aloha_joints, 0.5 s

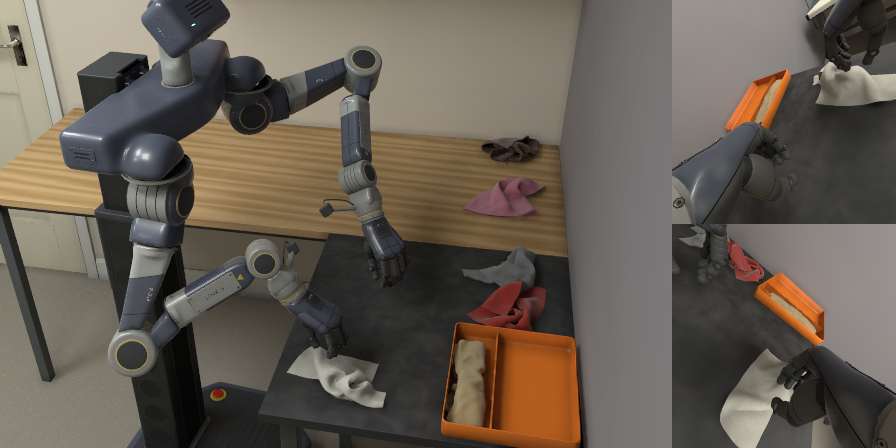R joints 93 25 -116 128 6 -82 30, 381 -163 77, 0 0 -100, 100 5 0, 19, tips 15 30 124, 20 64 125, 4 64 125, -13 65 122, -28 67 110. L joints 39 95 -122 110 44 -30 60, 443 68 90, 2 -1 -100, -74 67 -3, 20, tips 15 -29 124, 21 -64 125, 4 -65 126, -12 -66 122, -28 -67 110. Torso joints 571. Base. Camera 761 -1295 1129, -25 81 -54, 96 29 -1
[0.673, 1.663, -2.123, 1.927, 0.772, -0.525, 1.040, 0.21, 0.015, -0.029, 0.124, 0.021, -0.064, 0.125, 0.004, -0.065, 0.126, -0.012, -0.066, 0.122, -0.028, -0.067, 0.110, 1.622, 0.445, -2.016, 2.234, 0.096, -1.436, 0.525, 0.20, 0.015, 0.030, 0.124, 0.020, 0.064, 0.125, 0.004, 0.064, 0.125, -0.013, 0.065, 0.122, -0.028, 0.067, 0.110, 0.571, 0.000, 0.000, 0.000]

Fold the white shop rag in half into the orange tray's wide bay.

[0.399, 1.699, -2.185, 1.748, 0.960, -0.373, 0.889, 0.21, 0.015, -0.029, 0.124, 0.021, -0.064, 0.125, 0.004, -0.065, 0.126, -0.012, -0.066, 0.122, -0.028, -0.067, 0.110, 1.699, 0.623, -2.215, 2.290, 0.066, -1.346, 0.727, 0.21, 0.015, 0.029, 0.125, 0.021, 0.065, 0.125, 0.004, 0.064, 0.125, -0.013, 0.066, 0.122, -0.027, 0.067, 0.110, 0.571, 0.000, 0.000, 0.000]
